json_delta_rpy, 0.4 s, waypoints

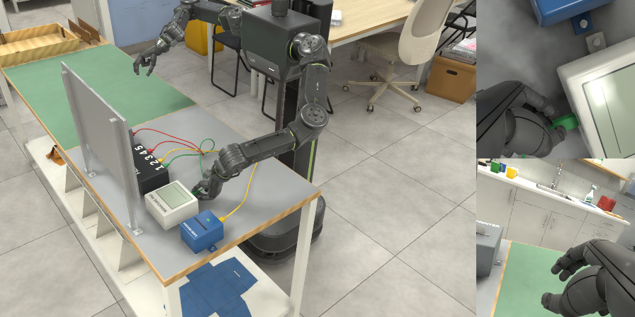R 480 -300 183, 36 25 -90, 87 -42 24, 27, tips 13 33 104, 18 73 105, 3 73 106, -9 32 49, -18 32 45. L 639 279 46, 39 -85 -36, 8 -36 93, 0, tips 15 -42 101, 18 -58 107, 3 -51 106, -8 -32 49, -18 -32 46. Base. Camera 1153 1149 912, -50 -63 -60, -79 62 1

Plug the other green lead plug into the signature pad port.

{"right": {"position": {"x": 0.6, "y": -0.2, "z": -0.4}, "rotation": {"roll": 0.0, "pitch": 0.1, "yaw": 0.0}, "thumb": {"thumb_x": -0.1, "thumb_y": 0.4, "thumb_z": 0.2}, "index": {"index_x": 0.0, "index_y": 0.1, "index_z": 0.3}, "middle": {"middle_x": 0.0, "middle_y": -0.2, "middle_z": 0.0}, "ring": {"ring_x": 0.5, "ring_y": 0.2, "ring_z": 0.0}, "little": {"little_x": 0.6, "little_y": 0.0, "little_z": 0.2}}, "left": {"position": {"x": 10.0, "y": -1.1, "z": -0.1}, "thumb": {"thumb_x": 1.7, "thumb_y": -14.9, "thumb_z": -7.0}, "index": {"index_x": -0.5, "index_y": 10.8, "index_z": -2.7}, "middle": {"middle_x": 2.0, "middle_y": 8.5, "middle_z": -5.3}, "ring": {"ring_x": -0.1, "ring_y": 0.0, "ring_z": 0.1}, "little": {"little_x": 0.4, "little_y": -0.1, "little_z": -0.2}}}
